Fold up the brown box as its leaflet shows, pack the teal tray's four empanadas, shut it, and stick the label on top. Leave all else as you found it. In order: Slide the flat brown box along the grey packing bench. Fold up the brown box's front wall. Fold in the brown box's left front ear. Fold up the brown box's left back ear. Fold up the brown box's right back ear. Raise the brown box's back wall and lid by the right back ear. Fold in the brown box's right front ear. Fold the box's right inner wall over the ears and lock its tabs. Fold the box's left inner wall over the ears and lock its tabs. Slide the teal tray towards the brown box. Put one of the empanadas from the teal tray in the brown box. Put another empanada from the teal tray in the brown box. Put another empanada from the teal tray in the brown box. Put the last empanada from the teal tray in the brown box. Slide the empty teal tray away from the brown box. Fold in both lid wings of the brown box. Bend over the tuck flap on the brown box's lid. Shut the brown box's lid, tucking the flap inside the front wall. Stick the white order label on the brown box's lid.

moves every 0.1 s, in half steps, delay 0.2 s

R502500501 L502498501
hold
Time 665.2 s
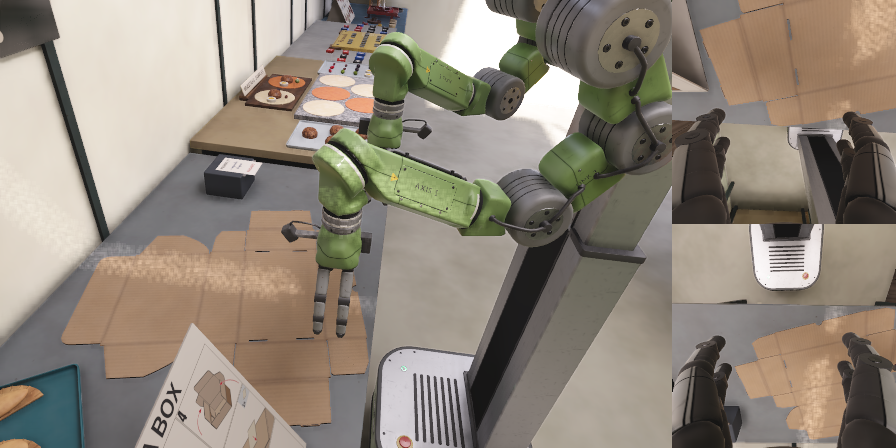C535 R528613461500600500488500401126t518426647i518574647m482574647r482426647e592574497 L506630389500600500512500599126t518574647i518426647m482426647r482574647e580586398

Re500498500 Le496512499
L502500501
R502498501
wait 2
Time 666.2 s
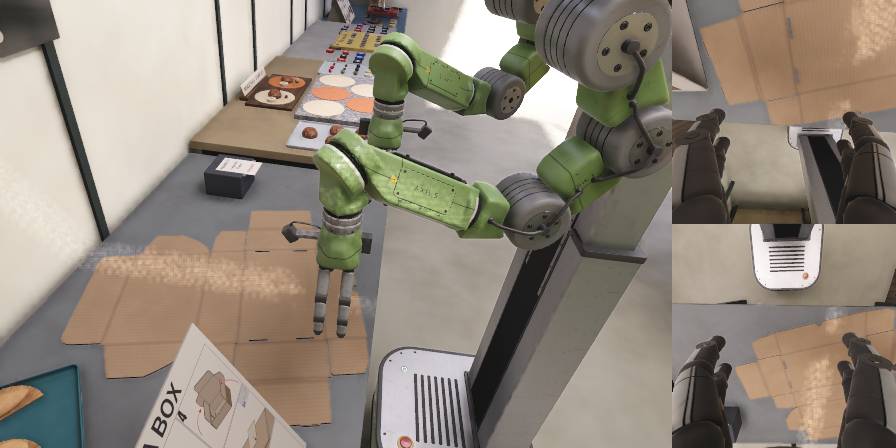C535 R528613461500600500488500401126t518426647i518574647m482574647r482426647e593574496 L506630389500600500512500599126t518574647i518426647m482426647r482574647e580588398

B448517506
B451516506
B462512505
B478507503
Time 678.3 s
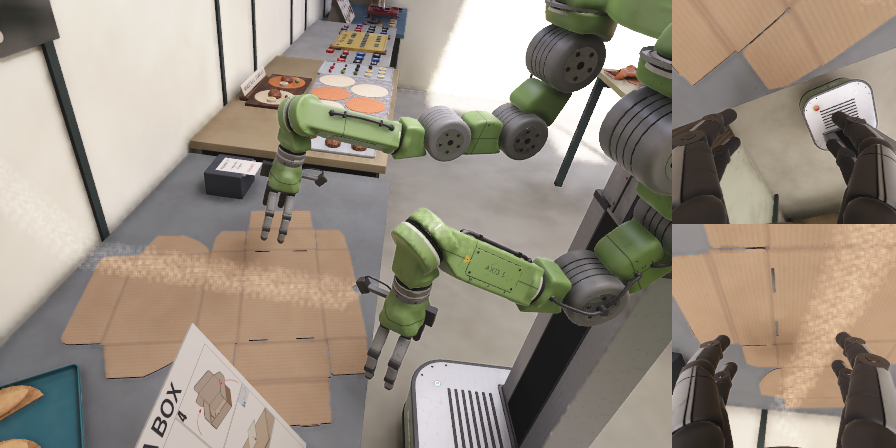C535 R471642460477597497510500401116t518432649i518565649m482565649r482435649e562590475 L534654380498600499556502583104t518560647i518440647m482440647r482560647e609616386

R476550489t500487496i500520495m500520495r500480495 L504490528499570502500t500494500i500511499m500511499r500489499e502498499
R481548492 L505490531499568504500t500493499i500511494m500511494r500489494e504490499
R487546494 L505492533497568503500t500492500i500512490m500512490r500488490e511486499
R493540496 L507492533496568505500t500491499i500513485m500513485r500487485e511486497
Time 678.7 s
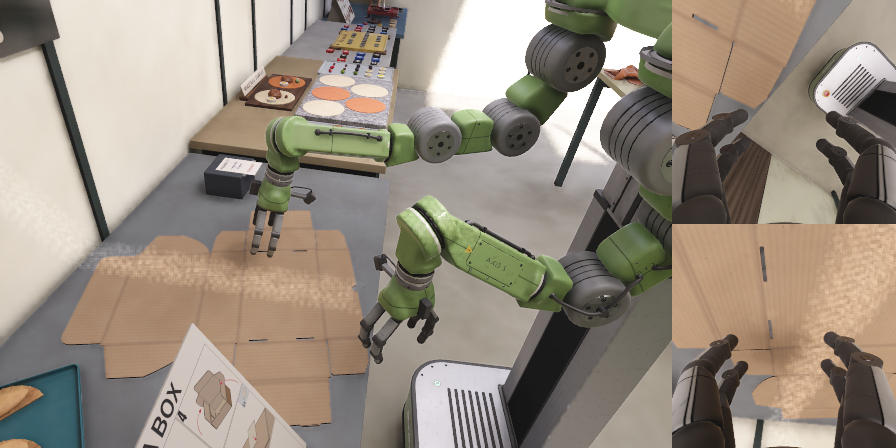C535 R465653458477597497510500401106t518436649i518559650m482559650r482441650e556591473 L535652386495600500589504546084t518553647i518454646m482454646r482546646e610616386

R497534497 L506492535494570506500t500491495i500505493m500505493r500495493e511494497
R501528498 L507494538494570506500t500491492i500504493m500504493r500497493
R502520499 L507496540494570505500t500491489i500502497m500502497r500498497
R502514499 L507496540496568505500t500490491i500500499m500500499r500499500
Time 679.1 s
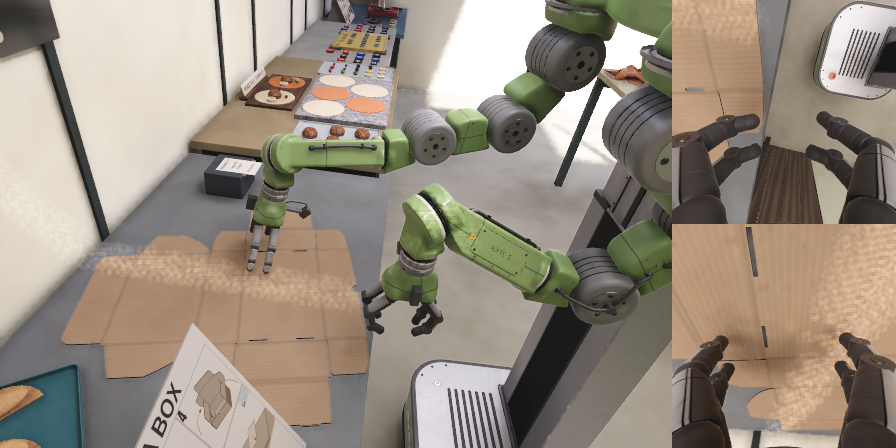C535 R463661457477597497510500401125t518429647i518570647m482570647r482430647e554592472 L535650393492600500600508498059t518542644i518467634m482467634r482533634e613614385

R502514501 L507496540494570505500t500490497i500508497m500508497r500492497
R502510501 L507496540494568506500t500503502i500500499m500500499r500499499
R502508501 L507498538496564505500t500501498i500500499m500500499
R502506501 L505498525499542504500t500499496i500502499m500502499r500498499
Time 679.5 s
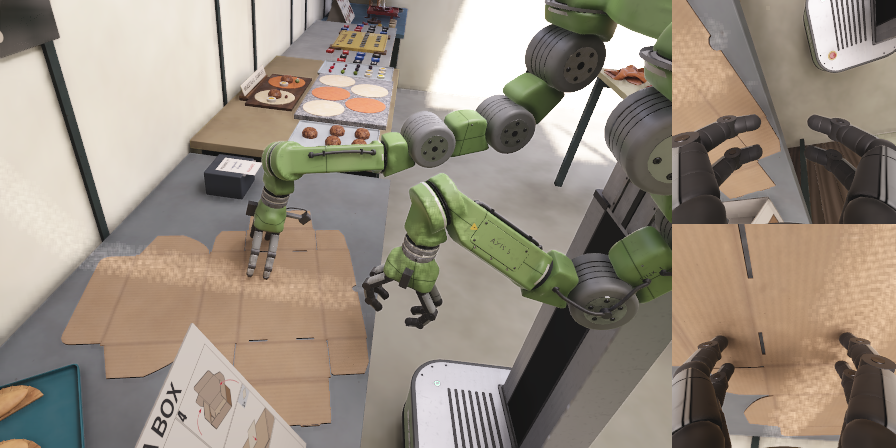C535 R463665457476597497510500401125t518429647i518570647m482570647r482430647e554593472 L536650401488599501586510451043t518530635i518471631m482471631r482529631e613616385

Lt500497496i500498501m500498501r500502501
Lt500499497
Lt500500498r500503501
R506506502 L501500502498504499500i500499500m500499500
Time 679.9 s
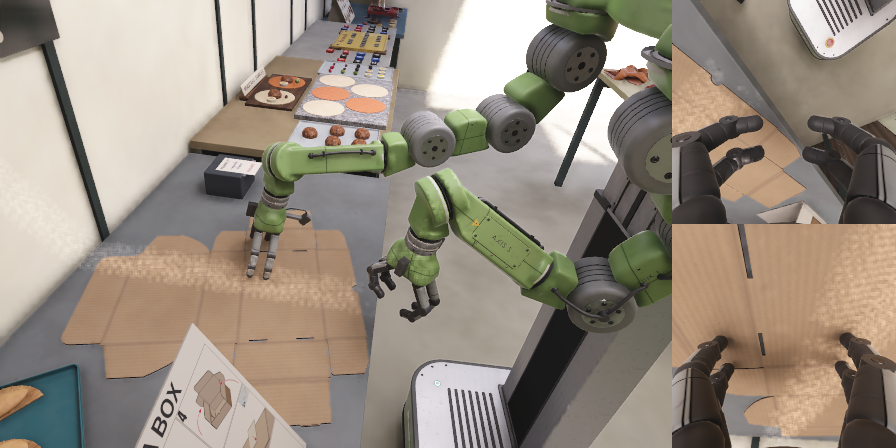C535 R463665457476597497510500401125t518429647i518571647m482570647r482430647e553593472 L537649405486599502571512431044t518531632i518471630m482471630r482529630e613618384

R512506510501502498500 L499500518496528501500
R521506519501506496500t500501500 L494500534491554503500
R530506526500506494500 L493500542490568505500
R532506531500508494500 L495500544489570503500
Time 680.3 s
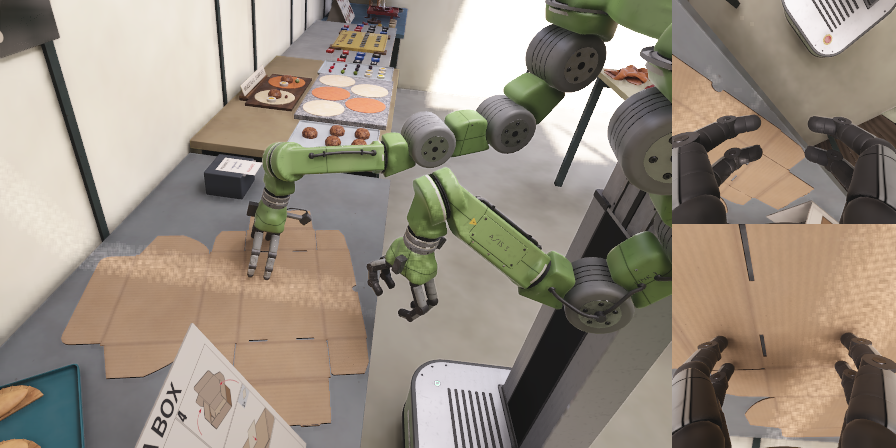C535 R464665457476597498510500400126t518429647i518572646m482570647r482430647e554593472 L537650406487599502566511426046t518531630i518469631m482469631r482531631e613618384

R534506533500508492500i500497501 L495498544489570503500e477504508
R534508533500508492500 L493498544489572503500e476504509
R532506531499508491500t501500500i500496501 L493502544491572503500e480506511
R534506531499508491500 L495504544491572503500
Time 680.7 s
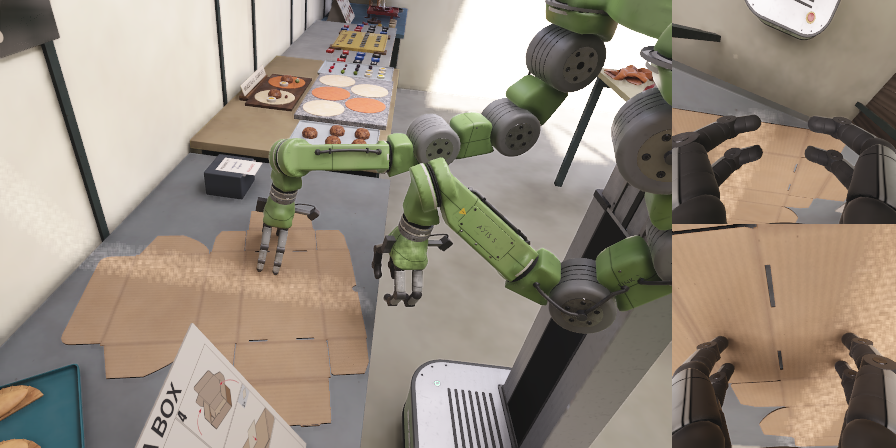C535 R470665463481598500504500400126t518430646i518573646m482570647r482430647e557595475 L535650416485599501517504401046t518531630i518469631m482469631r482531631e608620386

R534508531500508492500i500496501 L499504546491570503500
R534508531500508492500t501501500 L503504545488570505500
R534508531500508492500 L507506546486570510500
R534506533499508491500i500496502 L509506545483568514500
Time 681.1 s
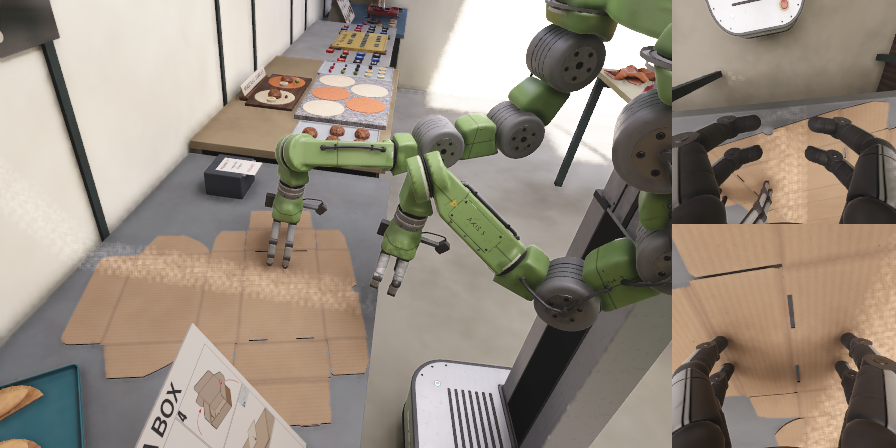C535 R475666469486599500499500400126t518429646i518572646m482570647r482430647e560596477 L534651425484599502466496406046t518531630i518469631m482469631r482531631e604621388

R536508534499508491500i500496502 L512510543480566517500
R534508531499508491500t501499501 L516512543480566517500
R534508531499508491500 L520514544482566518500
R534508531499508491500 L520514544482566518500
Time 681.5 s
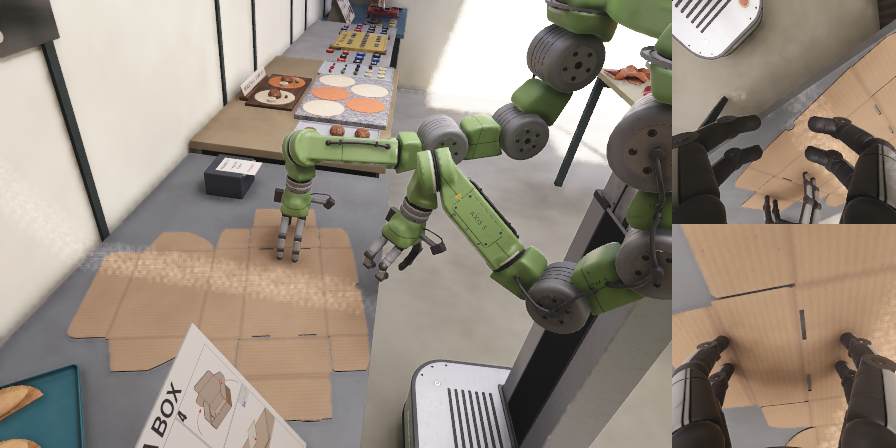C535 R481666475491600501493500400124t518431646i518571647m482570647r482430647e564597480 L535653434474597499428480434046t518531630i518469631m482469631r482531631e604625389

R536508532499508491500 L520514544481566519500
R535508530499508491500t501499500 L521514546481568519500
R531508528500506494500 L522514544480568517500
R526508523500506494500 L521514540483562516500
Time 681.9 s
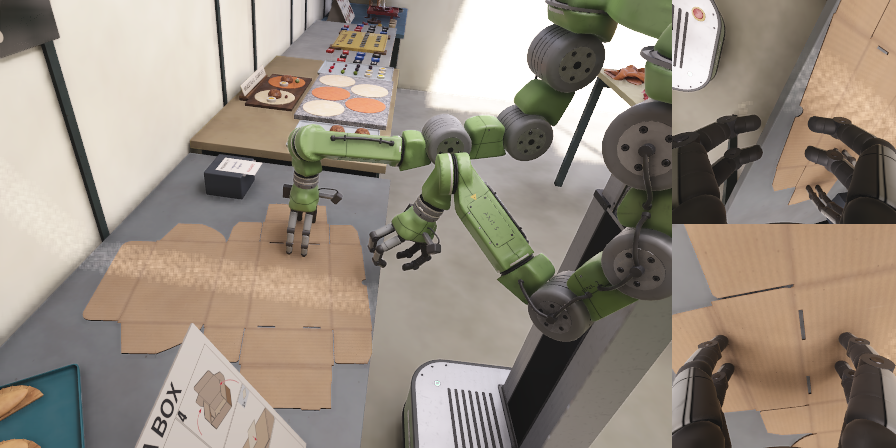C535 R488666481497600500488500401124t519430647i518570647m482570647r482430647e566598482 L539655443462593501410463477046t518531630i518469631m482469631r482531631e606628388

R519506514t500499499 L513508525488538511500
L505502510496516505500
hold
Ri500497500 L501500498
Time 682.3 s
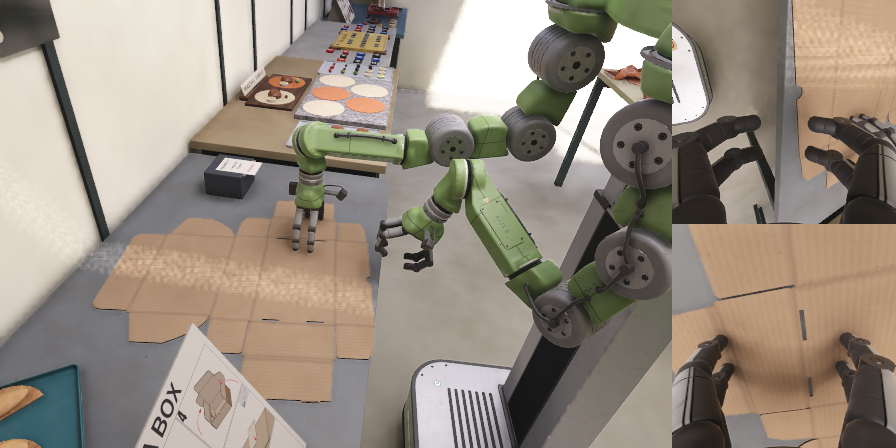C535 R491666484500600500485500401125t519429647i518570647m482571647r482430647e568598484 L542658450455589506412455513046t518531630i518469631m482469631r482531631e608630386

R507506504
R520506510500502500500t499500500
R534506519500506500500
R545506524501508498500
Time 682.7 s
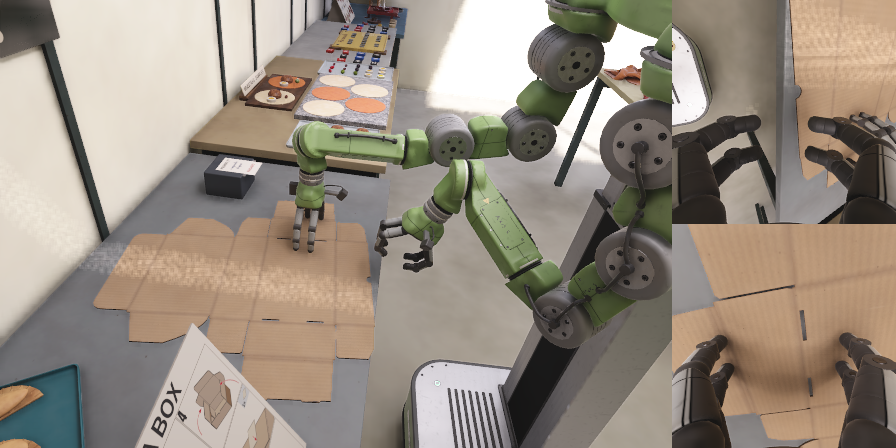C535 R491666484499600500485500401125t519429646i518570646m482571647r482430647e569598484 L541658450455589507412455514046t518531630i518469631m482469631r482531631e608630385

R548506527501508498500i500498501m500499500
R548506527501508498500
R546506527501510498500
R546506527501510498500
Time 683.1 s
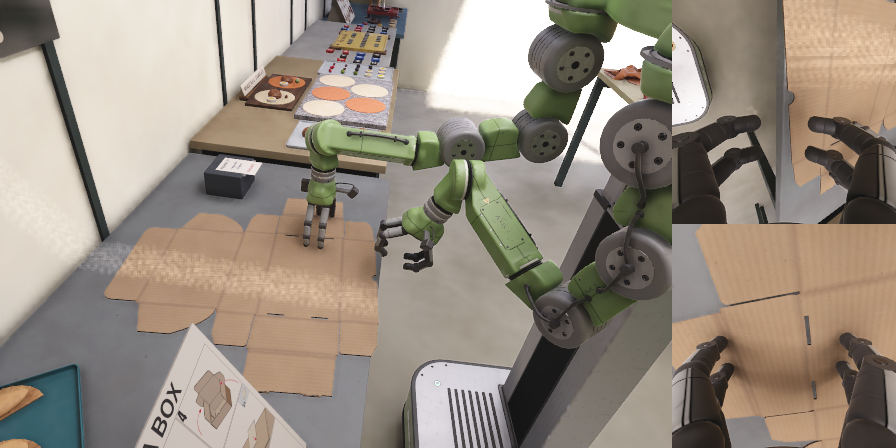C535 R498666488499600500480500402125t518429646i518570646m482571646r482430647e576600485 L542658450455589507412455514046t518531630i518469631m482469631r482531631e608630385

R548506527501508498500
R547508525500508500500i500497502
R542508521500508500500m500498501
R527508515t501501500
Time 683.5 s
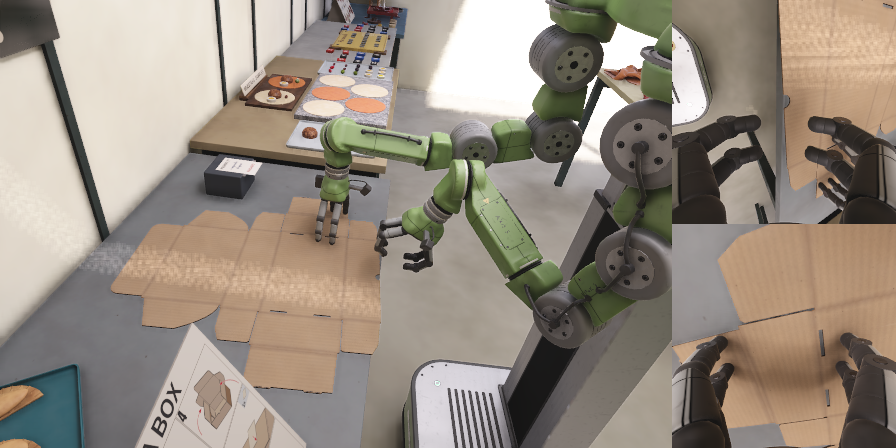C535 R508666494499600500474500403126t518429646i518571646m482571646r482430647e584602487 L541658450455589507412455514046t518531630i518469631m482469631r482531631e608630385

Rm500499501
Ri500496501
Ri500495501
R504504499
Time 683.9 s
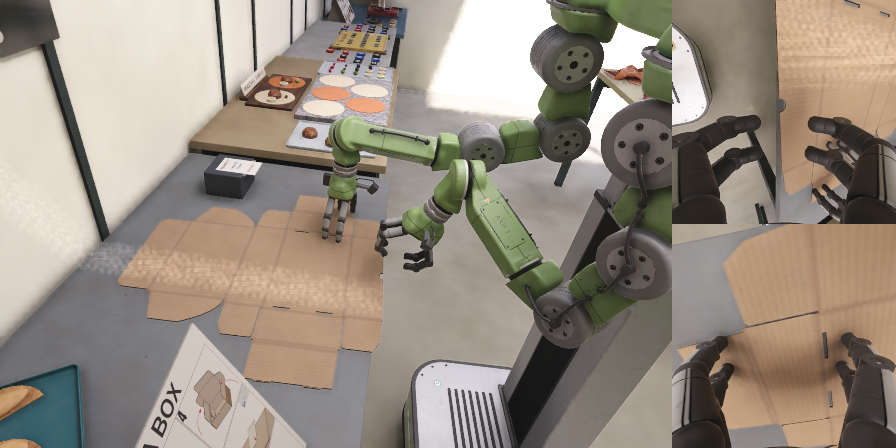C535 R511666496499600500471500404126t518430646i518572647m482571647r482430647e588603487 L542658450455589507412455514046t518531630i518469631m482469631r482531631e608630385

R499484498501498498500
R488464492i500495502
R463462476500492500500i500499501
R442478463500488500500i500502500
R432492456500486500500i500503499m500500499
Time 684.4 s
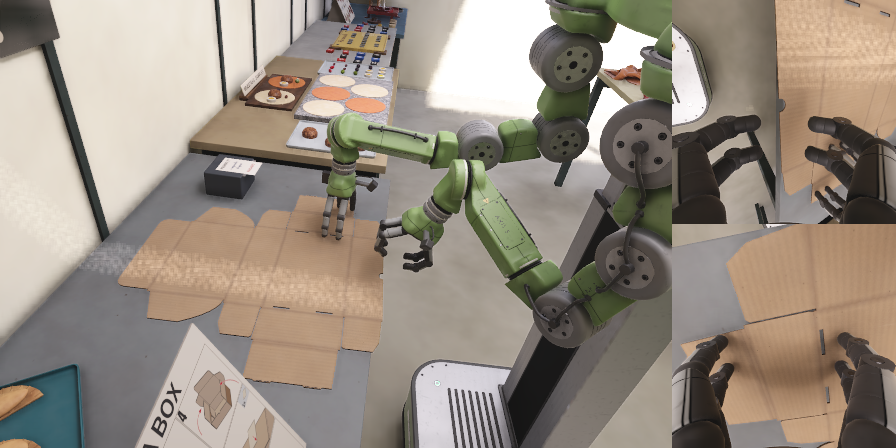C535 R511664496500600500472500404123t519430646i518568647m482570647r482430647e587601487 L541658450455589507412455514046t518531630i518469631m482469631r482531631e608630385

R428496455500486500500
R428496455499486502500
R430496456499486502500m500501500
R431500458499486502500
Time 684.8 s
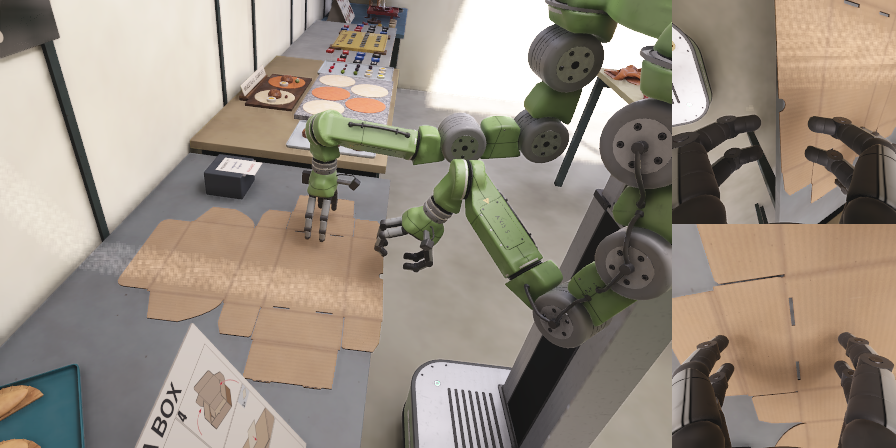C535 R497661487501600500481501402123t519430646i518570647m482569647r482429647e574597485 L541658450455589507412455514046t518531630i518469631m482469631r482531631e608630385

R436504462499486502500
R454518471
R477530485499496502500
R495532496
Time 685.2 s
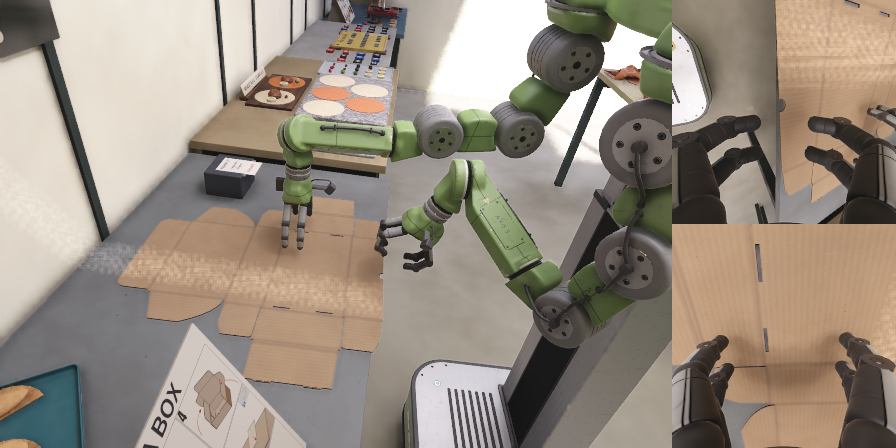C535 R483661479501600500491500400124t519430646i518570647m482571647r482429647e559592482 L541658450455589507412455514046t518531630i518469631m482469631r482531631e608630385

R504524501
R515512507
R528508513500504500500t499499500
R536508519500506500500
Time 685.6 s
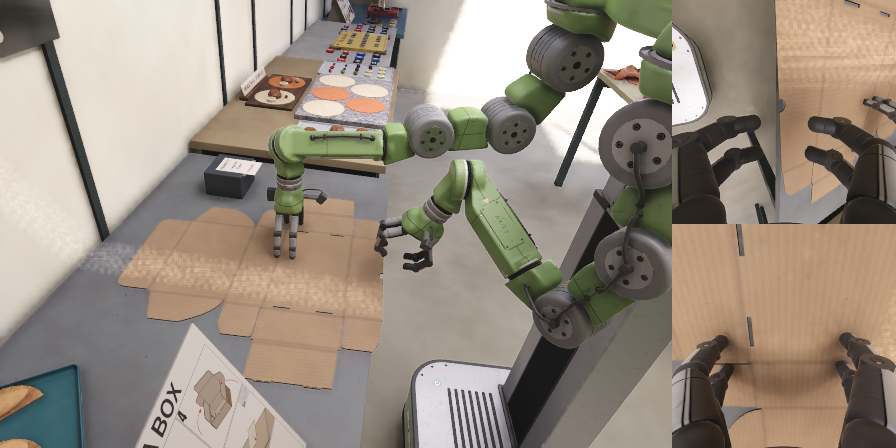C535 R479666477500600500493500400124t519430646i518571647m482571647r482429647e556592481 L541658450455589507412455514046t518531630i518469631m482469631r482531631e608630385

R539508522500506500500i500499500
R541508523501506498500
R541508523501506498500
R538506520t501501501i500497501m500498500
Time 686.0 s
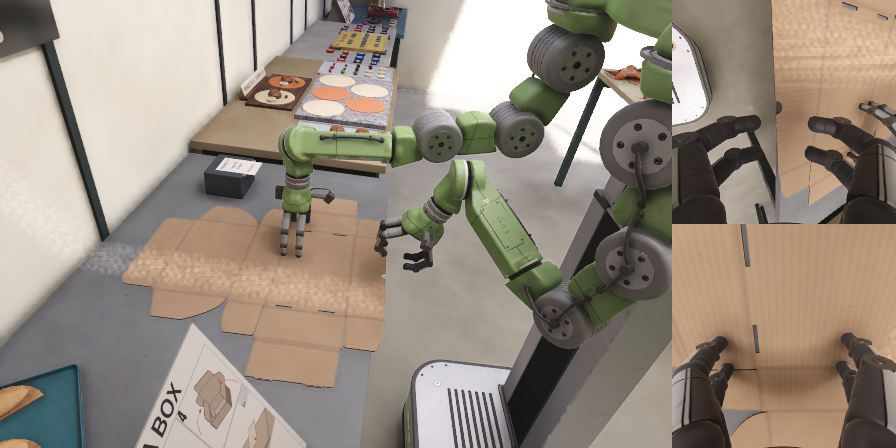C535 R483666479499600500490500400126t518429646i518572646m482571646r482429647e562595482 L541658450455589507412455513046t518531630i518469631m482469631r482531631e608630385

R535506517499504498500
R524506511m500498501
Ri500497501m500498501
Ri500497501r500501500
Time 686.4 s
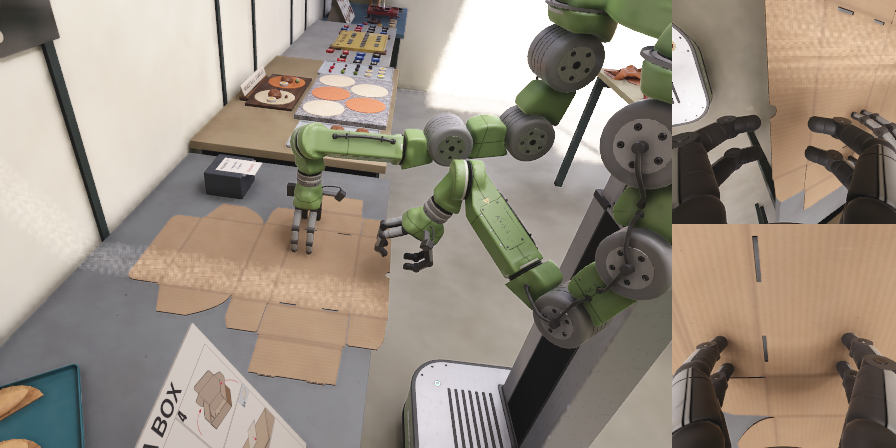C535 R490666483499600500487500401126t518429647i518572646m482571646r482429647e568598484 L541658450455589507412455514046t518531630i518469631m482469631r482531631e608630385

Rt501502500
R506508502i500497501 L500504500
R506514502 L496526499
R506518502 L489550496500498500500
L480564496
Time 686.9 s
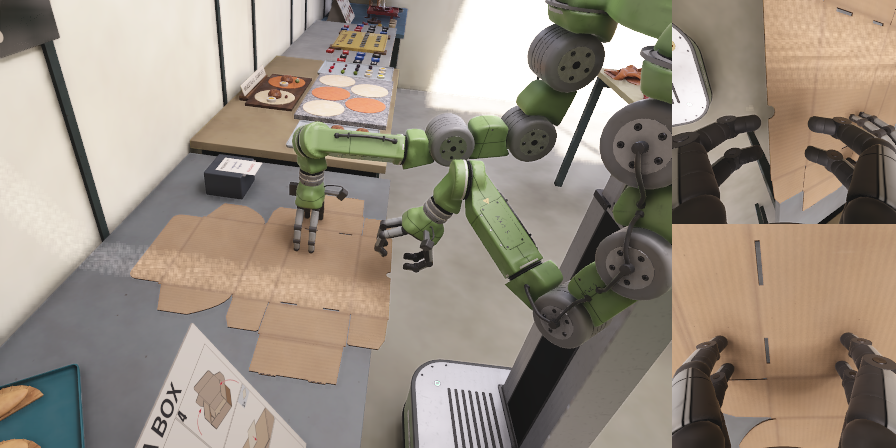C535 R491666484500600500486500401126t518429647i518571646m482571646r482430646e569598484 L541658450455589507412455514046t518531630i518469631m482469631r482531631e608630385

Rt500502501i500496502 L471560498500498500500
L462526501
Rr500501501 L455486505
Rt500503501m500498501 L460452507
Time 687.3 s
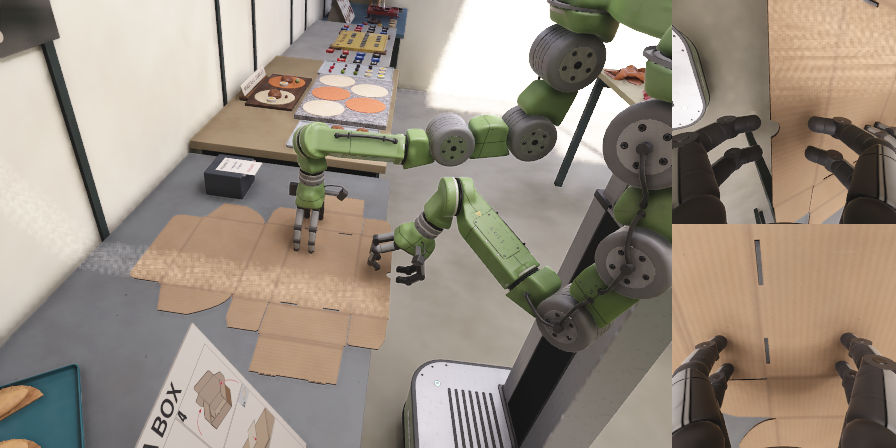C535 R491666484499600500487500401126t519429646i518571646m482571646r482429646e568598484 L538669449455589506412455513046t518531630i518469631m482469631r482531631e609631385

L467434507
R508520502 L463430505
Ri500495501 L451436510i500504499m500504499
L438452512i500505499m500505499
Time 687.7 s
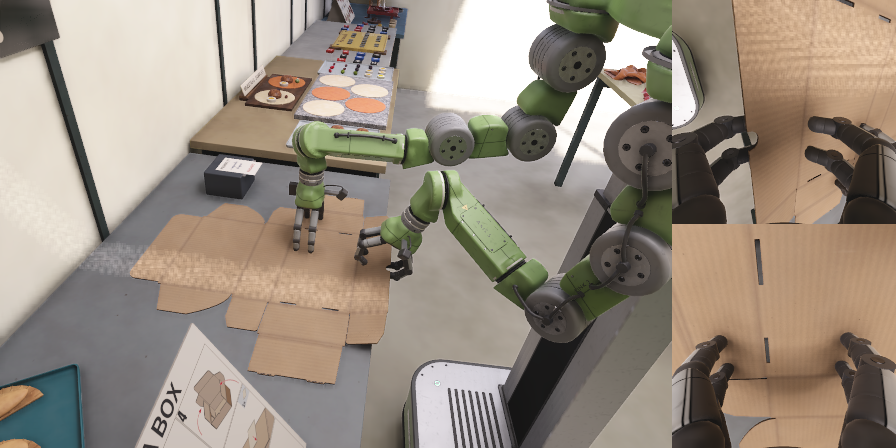C535 R491666484499600500486500401126t519429646i518571647m482570647r482430647e568597484 L530663450455589506412455513049t518531630i518466631m482466631r482531631e605630390

L427468513i500506499m500506499e447492542
Re506510500 L423486512i500506499m500506499e446494540
R508520502501500498500t500503501 L423504512499500498500i500506499m500506499
L432520511499500491500
